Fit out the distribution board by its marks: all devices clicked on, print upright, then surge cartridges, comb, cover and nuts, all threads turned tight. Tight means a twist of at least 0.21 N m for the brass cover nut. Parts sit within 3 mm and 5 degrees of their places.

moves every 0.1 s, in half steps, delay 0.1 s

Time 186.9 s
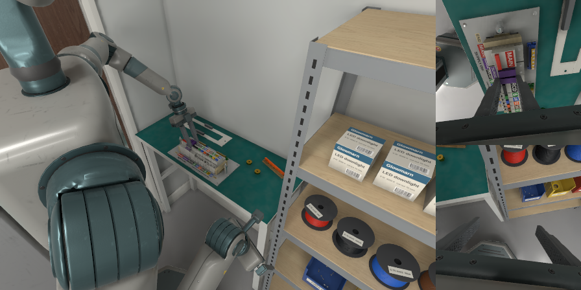C542 R521693340535588533551512415128e449673261 L461705484525594477567500574035e380585493

L500508496
L500508496
L499510497
hold
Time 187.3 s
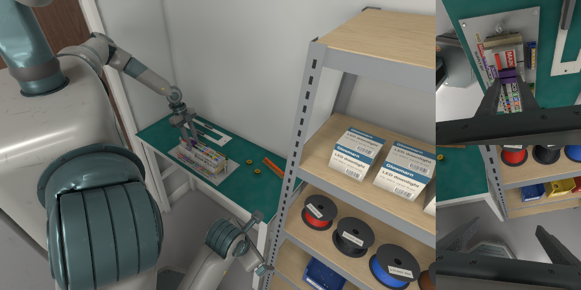C542 R521693340535588533551512415128e449673261 L461705484526594477567500574035e381585494

hold
L499508497502500501500
hold
hold
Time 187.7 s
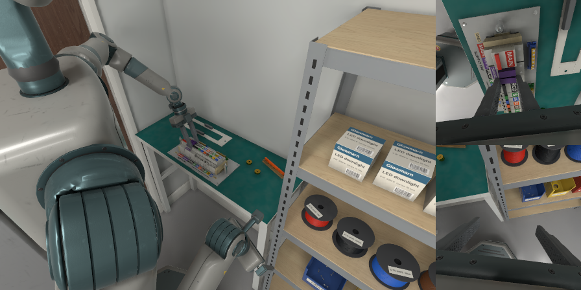C542 R521693340535588533551512415128e449673261 L461706484526594477567500575035e381585494

hold
L496502499
L496498499
hold
hold
